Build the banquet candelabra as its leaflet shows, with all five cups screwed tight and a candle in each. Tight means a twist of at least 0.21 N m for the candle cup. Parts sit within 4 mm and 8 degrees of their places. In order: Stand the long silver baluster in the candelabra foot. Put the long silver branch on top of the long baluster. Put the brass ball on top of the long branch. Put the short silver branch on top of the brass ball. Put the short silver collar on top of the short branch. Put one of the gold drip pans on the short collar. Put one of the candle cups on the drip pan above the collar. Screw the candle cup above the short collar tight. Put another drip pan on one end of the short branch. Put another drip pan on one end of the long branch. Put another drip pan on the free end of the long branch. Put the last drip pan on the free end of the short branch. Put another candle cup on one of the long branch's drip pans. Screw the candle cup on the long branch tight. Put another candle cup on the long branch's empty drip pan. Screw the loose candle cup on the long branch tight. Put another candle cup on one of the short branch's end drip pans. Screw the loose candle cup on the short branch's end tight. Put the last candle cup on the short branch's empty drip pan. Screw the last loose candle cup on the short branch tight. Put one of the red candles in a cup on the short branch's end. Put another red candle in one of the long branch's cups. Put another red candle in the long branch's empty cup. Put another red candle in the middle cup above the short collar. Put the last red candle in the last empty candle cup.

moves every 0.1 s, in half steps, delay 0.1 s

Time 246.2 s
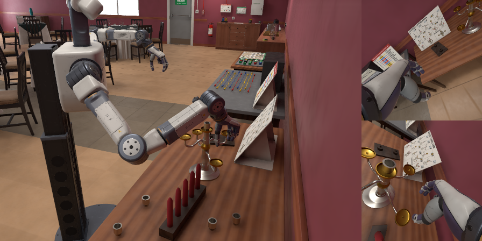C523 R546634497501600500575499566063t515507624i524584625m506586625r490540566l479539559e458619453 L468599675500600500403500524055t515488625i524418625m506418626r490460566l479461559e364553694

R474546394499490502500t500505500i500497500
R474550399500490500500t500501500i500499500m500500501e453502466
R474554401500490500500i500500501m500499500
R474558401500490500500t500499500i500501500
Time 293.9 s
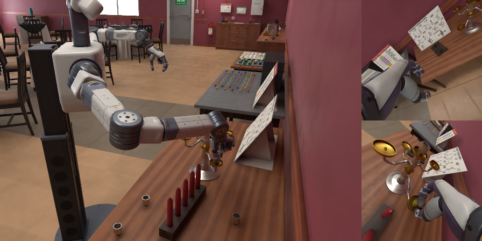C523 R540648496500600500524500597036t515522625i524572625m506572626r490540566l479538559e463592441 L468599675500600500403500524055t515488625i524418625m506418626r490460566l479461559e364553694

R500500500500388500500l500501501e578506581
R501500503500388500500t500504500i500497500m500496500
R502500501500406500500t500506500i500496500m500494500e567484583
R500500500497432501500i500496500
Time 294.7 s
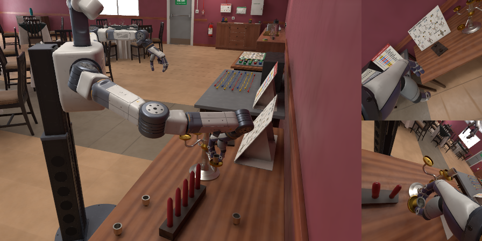C523 R540648497500600500459500591024t514528624i524567625m506566625r490540565l478539559e477592456 L468599675500600500403500524055t515488625i524418625m506418626r490460566l479461559e364553694

R499500497500608500500r500500497l501500497e421496409
R498500499500612500500i499489497m499488496r500500497
R497500501501606498500t504521493r500500497l501500498
R497498501501594498500t503520494m499489496r500500497l500500498
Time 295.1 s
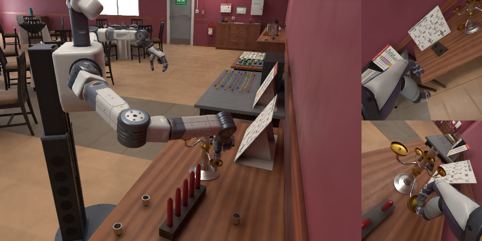C523 R540649496500600499534501594021t514529624i524567625m506564625r490540562l479539556e462590440 L468599675500600500403500524055t515488625i524418625m506418626r490460566l479461559e364553694

R499500502501586498500t503518495i498491498m500491497r500500497l500500498e459474463
R499500502501582498500t503515496i498492498m501493497l500500498
R499500502501576498500t503514496i498494498m501495498r500501497l500501498
R499500502500574500500t503512497i499495499m500496498l500501498
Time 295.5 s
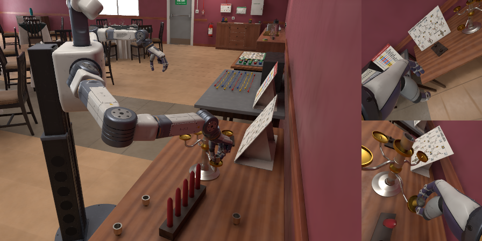C523 R540648496500600500580500560022t514529624i524566625m506564625r490540559l479540554e456586434 L468599675500600500403500524055t515488625i524418625m506418626r490460566l479461559e364553694

R498500503500578500500t503510498l500501498
R501500503500582500500t504511497r499501499
R502500504499590497500i499493498l500501499
R502500504498600499500i499494498r500501499l500501499
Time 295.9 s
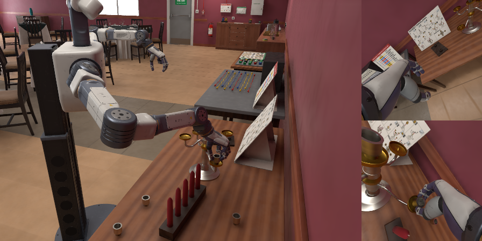C523 R540649496499600500600501505022t515528624i524567625m506564624r490541557l478541552e457589436 L468599675500600500403500524055t515488625i524418625m506418626r490460566l479461559e364553694

R502500504498608499500
R503500502500612500500t503515496i498493498m500495498r500502499
R503500502498602499500t504517495i498492498m500494498
R502498501498580499500t504518495i498491498m500493498e548524558
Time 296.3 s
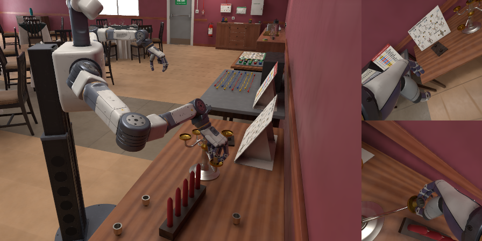C523 R540649496500600501576501435022t514528624i523566625m505564624r490543556l478542551e467597447 L468599675500600500403500524055t515488625i524418625m506418626r490460566l479461559e364553694

R502498501497552501500
R503498499497524501500
Rt505517495i499492498m500495498
R503500499500502500500t505515496i499493498
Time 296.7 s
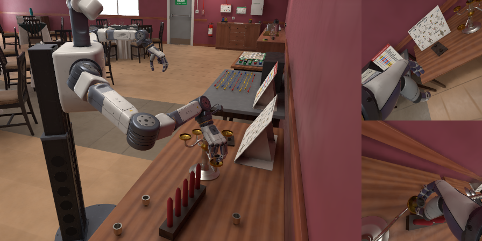C523 R540648496500600500559500419022t514528624i523566625m505564625r490543556l478542551e471599453 L468599675500600500403500524055t515488625i524418625m506418626r490460566l479461559e364553694

Rt505514496i499494498m501496498
R503500499500496500500t504510498i499496499m500497499
R503500499500482500500t501503500i500499500m500499500
R504500501500462500500t500499500i500501500m499501500
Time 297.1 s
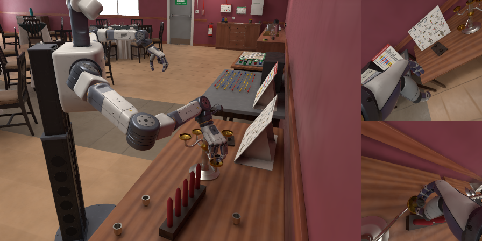C523 R540648496500600500563500422023t514527624i523566625m505564625r490543556l478542551e471599451 L468599675500600500403500524055t515488625i524418625m506418626r490460566l479461559e364553694

R504500501500438500500t500497500i500503500m500503500
R502500501500418500500t500496500i500505500m500505500
R500500500500410500500t500496499m501506500r500498504l501498502e452462442
R499500497500410500500t501497499l501497503
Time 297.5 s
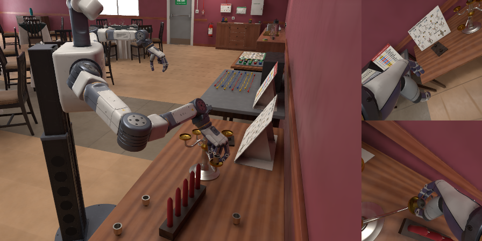C523 R541649497500600500593500464032t514523624i523571625m505569625r490543556l478541551e463594442 L468599675500600500403500524055t515488625i524418625m506418626r490460566l479461559e364553694

R501498498501426498500t501498500r500498507l500499504
R500500500501444498500t501500500r500500504l500499503
R500500500501470498500m500501500r500500502
Rr500500502l500500502
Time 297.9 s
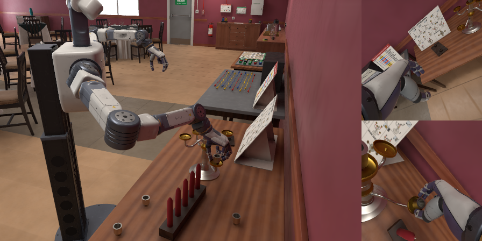C523 R541648496500600500600500504035t515521624i524572625m506572625r490541562l478539556e458589436 L468599675500600500403500524055t515488625i524418625m506418626r490460566l479461559e364553694

R500500500500498500500l500500502
Rt500504500i500496500m500496500r500499503l501500504
Rl501500503
Ri500496500m500496500
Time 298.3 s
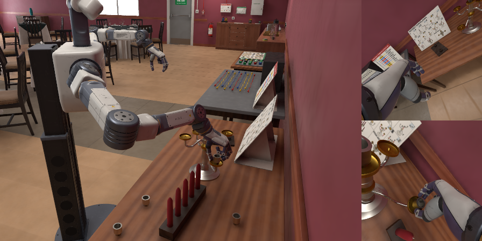C523 R541648496500600500600500505030t515524624i524569625m506569625r490540565l479539559e457589436 L468599675500600500403500524055t515488625i524418625m506418626r490460566l479461559e364553694

Rt500499500i500496500m500496500r500500501
Ri500496500m500496500
Ri500496500m500496500
Ri500498500m500496500
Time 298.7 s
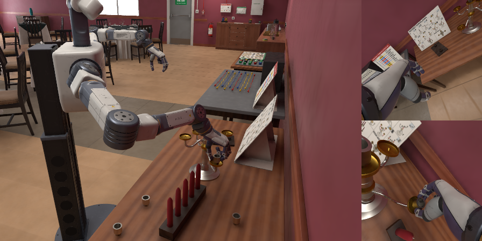C523 R541648496500600500600500505027t515523624i524565625m506564625r490540566l479539560e457589436 L468599675500600500403500524055t515488625i524418625m506418626r490460566l479461559e364553694

Ri500501500m500495500
Rt500506499i500497499m500498499
Rt501517496i499491497m500493496r500500497l500500498
Rt502527492i498486496m500489494
Rt502521494i498489497m500490496r500500497l501500497
R500498500500504500500t502521494i498489497r500500497
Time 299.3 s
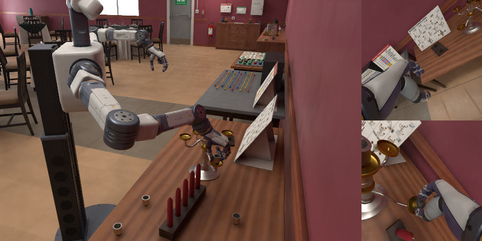C523 R541649496500600500600500505022t515526624i524563625m506562624r490540563l479539558e457589436 L468599675500600500403500524055t515488625i524418625m506418626r490460566l479461559e364553694

R499500502500518500500r500500497l501501497
R501500503500538500500i498488496r500500497
R502500501500562500500m499490496r500500497l500500498
R502500501500580500500t505522493m499489495r500500497l500500498
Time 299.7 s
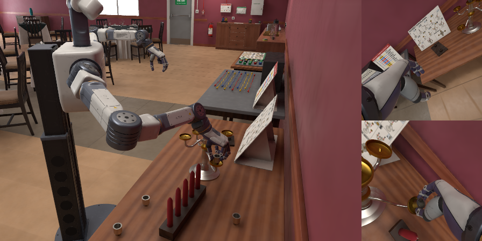C523 R541648497500600500598500480022t512526624i524562625m506563625r490540560l479540555e461592439 L468599675500600500403500524055t515488625i524418625m506418626r490460566l479461559e364553694

R500500500500590500500l500500498e548530554
R502500501500590500500t508526492i498488496m499487495r500501498l500501498
R502500501499574502500t509528490i498486495m499486493l500501498
R502500501499554502500t511530489m500485493r499501499
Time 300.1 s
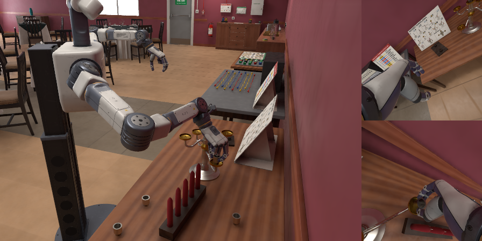C523 R541649497500600500569500428021t509527623i524561625m505563625r491541557l479541552e470598450 L468599675500600500403500524055t515488625i524418625m506418626r490460566l479461559e364553694

R500500500499530502500t512530489r499501499l500501499
Rt513530489
R500500500500504500500
Rt515530489m498483492r500502499
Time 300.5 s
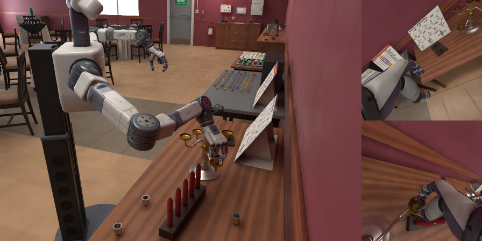C523 R541649497500600500559500420020t508527623i525560625m507564625r490541556l478542551e472600453 L468599675500600500403500524055t515488625i524418625m506418626r490460566l479461559e364553694

hold
Rt508516496i498493498m499491497r500501500
Rt499500500i500499500m501500500r500499500
Rt500498500i500502500m501502500
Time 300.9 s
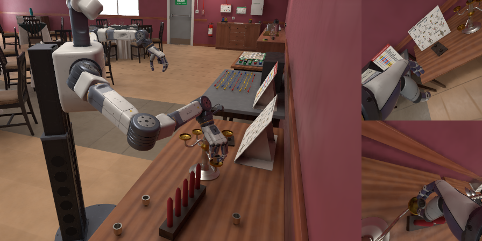C523 R541648497500600500559500419021t508526623i525561625m507564625r490543556l478542551e472600453 L468599675500600500403500524055t515488625i524418625m506418626r490460566l479461559e364553694

Rt500496500i500504500m501504500r500499500
Rt503494500i500510500m500507500r500499502l500499501
Rt505495501i500511500m499507500r500499506l501497503
Rt505498501i499507500m499504500l500498505
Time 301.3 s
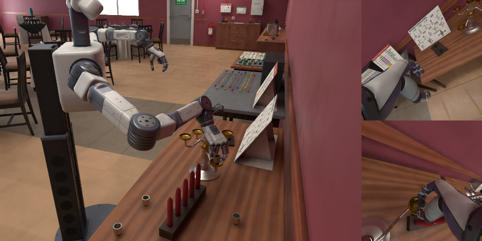C523 R541649497500600500559500419035t510521624i525570625m507571625r490541558l478540552e472600453 L468599675500600500403500524055t515488625i524418625m506418626r490460566l479461559e364553694

Rt504501501m499501500l500499503
R500500500500488500500i499499500r500500502l500500502
R500500500500466500500t502501500r500500502l501500502e484484473
R498500499500438500500r500500502
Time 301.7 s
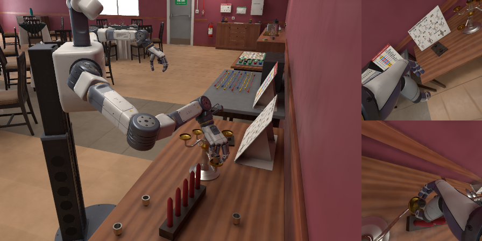C523 R541649497500600500567500426036t514521624i524572625m507572625r490541563l478539556e470598451 L468599675500600500403500524055t515488625i524418625m506418626r490460566l479461559e364553694

R497498498500412500500r500500502l500500502
R496500499500406500500r500500502l500500502
R498498499501422498500
R500498500501450498500l500500502
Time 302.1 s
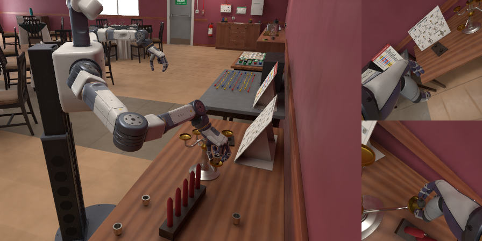C523 R540649496500600499597500476036t515521624i524572625m506572625r490541565l479539559e461593440 L468599675500600500403500524055t515488625i524418625m506418626r490460566l479461559e364553694

R500498500501476498500
hold
hold
Rt500505500i500496500m500495500
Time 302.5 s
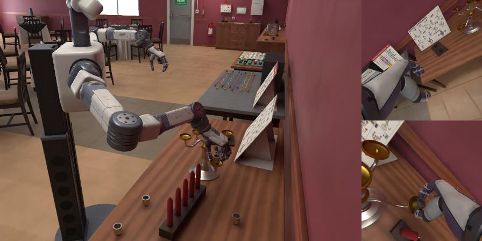C523 R540648497501600500599499487036t515521624i524572625m506572625r490541566l478539560e459592438 L468599675500600500403500524055t515488625i524418625m506418626r490460566l479461559e364553694

hold
Rm500495500
Rt500504500i500497500m500495500
Rt500499500i500497501m500495500
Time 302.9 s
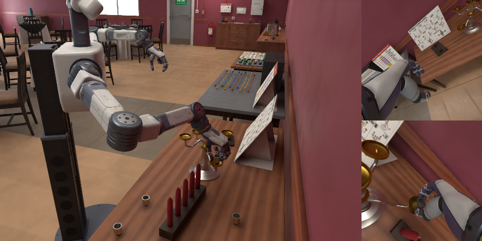C523 R540648497501600500599499486027t515525624i524567625m506566625r490541566l478539560e459592438 L468599675500600500403500524055t515488625i524418625m506418626r490460566l479461559e364553694

Ri500497501m500495500
R500502500500508500500i500495500m500500499
R499502502499522502500i500493500e514502512
R499502502499542502500t500502499i500498499m500498499
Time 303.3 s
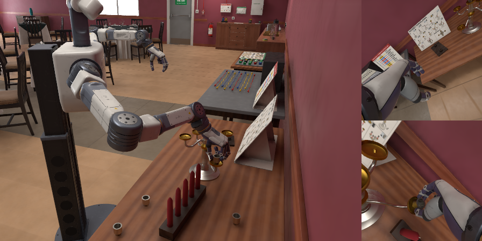C523 R540648497500600500598500479026t515524624i524564626m507565625r490541566l478539560e460592439 L468599675500600500403500524055t515488625i524418625m506418626r490460566l479461559e364553694

R502500501500558500500t501514497i498493498m499492498r500500499l501500498
R500502500500570500500t503526492i497488495m499486495r500500497
R500500500500574500500t504529491i497486495m499485494l501500497
R500500500499566502500t505530489i498486495m499483493r500500497l501500497e538518547
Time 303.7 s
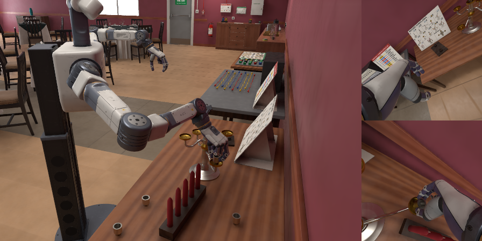C523 R541648497501600500578500437022t511526624i524561625m506564625r490541563l479539558e468597448 L468599675500600500403500524055t515488625i524418625m506418626r490460566l479461559e364553694

R498500499499552502500t508531488m499482492r500500497
R498500499500534500500t511531489l501500498
R498500499500516500500t513530489m500481492r500500497l500500498
hold
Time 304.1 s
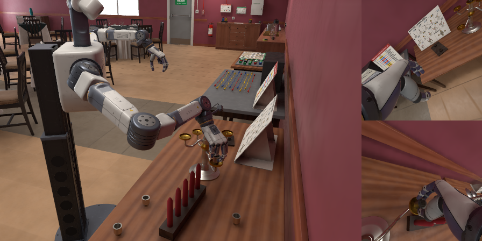C523 R541648497501600500559500419019t507528623i525559625m506565625r490540560l479539555e472599453 L468599675500600500403500524055t515488625i524418625m506418626r490460566l479461559e364553694

Rt515530488m499481491r500501497l500500498
hold
Rt512523493i497491497m498485494
Rt504508499i499497499m500495498r500500501
Rt500499500i500501500m501501500r500499501l500500501
Rt500497500i500503500m501503500
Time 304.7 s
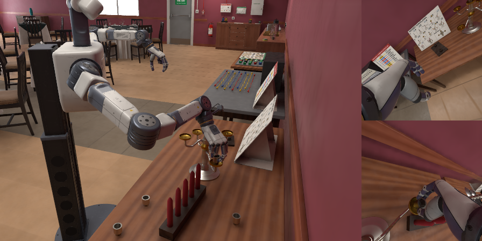C523 R541648497500600500559500420021t508527623i525560625m507565626r491541558l479539553e472599453 L468599675500600500403500524055t515488625i524418625m506418626r490460566l479461559e364553694

Rt500495500i500505500m500505500
Rt504493501i499511500m499507500r500500503l500500502
Rt506496501i499511500m499505500r500500504
Ri499507500m499502499r500499503l500501504
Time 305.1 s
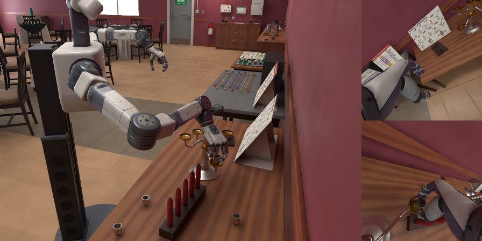C523 R541649497500600500559500419035t509521624i525569625m507572626r491540560l479539555e472599453 L468599675500600500403500524055t515488625i524418625m506418626r490460566l479461559e364553694

R500500500500496500500t504501500i499501500r500500502l500500503
R500500500500480500500r499500502l500500503
R499500497500460500500
R499500497500434500500r500500502
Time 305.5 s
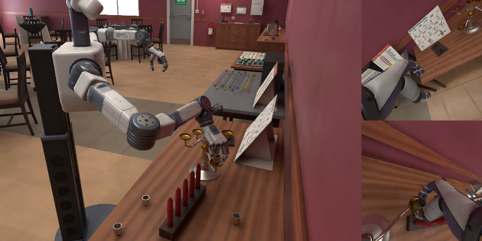C523 R541649497500600500567500425037t514521624i524572625m507572625r490540564l478539558e470598450 L468599675500600500403500524055t515488625i524418625m506418626r490460566l479461559e364553694

R498500499500414500500r500500502l501500501
R497498498500404500500e447458436
R497498498501404498500
R501498498501420498500
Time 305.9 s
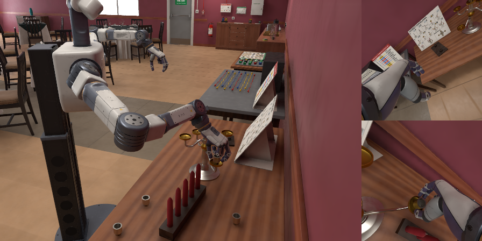C523 R540649496499600499597500478036t515521624i524572625m507572625r490540566l479539560e460591438 L468599675500600500403500524055t515488625i524418625m506418626r490460566l479461559e364553694

R501498498501442498500
R503498499503468499500
hold
hold
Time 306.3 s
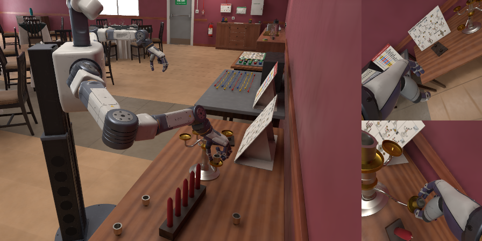C523 R540649496500600500599500513036t515521624i524572625m507572625r490540566l479539560e457589435 L468599675500600500403500524055t515488625i524418625m506418626r490460566l479461559e364553694

Rt500505500i500496500m500496500
hold
Ri500496500m500496500
Rt500501500i500496500m500496500
